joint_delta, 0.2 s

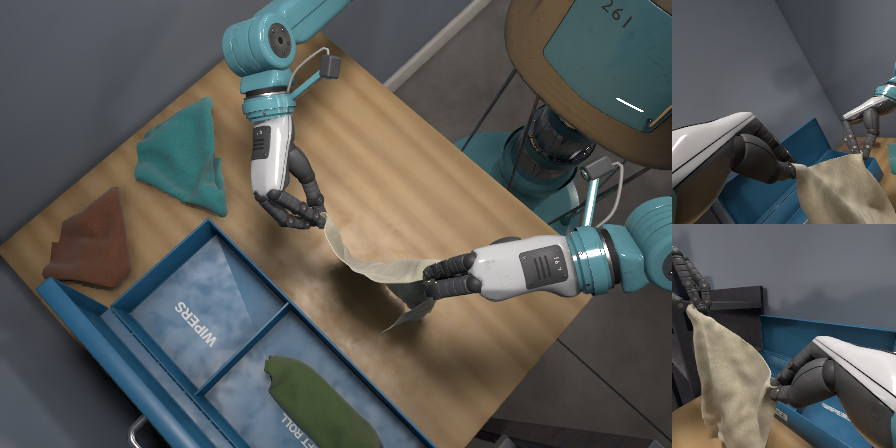R joints 41 28 -17 87 76 -63 9, 572 -148 1078, -4 71 -70, 94 26 21, 0, tips 14 38 125, 21 49 125, 5 47 126. L joints 73 36 -65 112 34 -49 60, 549 15 1182, 36 -47 -81, -78 32 -53, 0, tips 14 -36 126, 18 -48 125, 4 -48 126. Torso joints 388. Base. Camera 716 22 1773, -21 -20 -96, -70 72 1

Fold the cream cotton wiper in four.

R509523487547442500530500t502519493i499488495m499494497 L490505497494494502498501t504477492i501512495m501505497 B500500500
